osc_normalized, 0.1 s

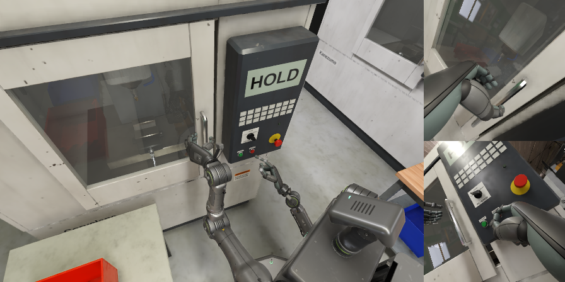R 504 -205 1025, 84 55 -1, 45 -69 57, 0, tips 39 93 113, 34 131 145, 6 48 76, -12 45 70, -26 45 65. L 695 -15 1284, 52 -79 -32, -84 -54 -1, 54, tips 18 -20 148, 25 -91 149, 5 -92 149, -15 -92 145, -33 -95 130. Camera 183 437 2023, 47 -47 -74, -70 -71 0

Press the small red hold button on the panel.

[0.000, 0.000, 0.000, 0.000, 0.000, 0.000, 1.00, 0.000, 0.000, 0.000, 0.000, 0.000, 0.000, 0.000, 0.000, 0.000, 0.000, 0.000, 0.000, 0.000, 0.000, 0.000, 0.000, 0.000, 0.000, 0.000, 0.000, 0.000, 0.05, 0.000, 0.000, 0.000, 0.000, 0.000, 0.000, 0.000, 0.000, 0.000, 0.000, 0.000, 0.000, 0.000, 0.000, 0.000]
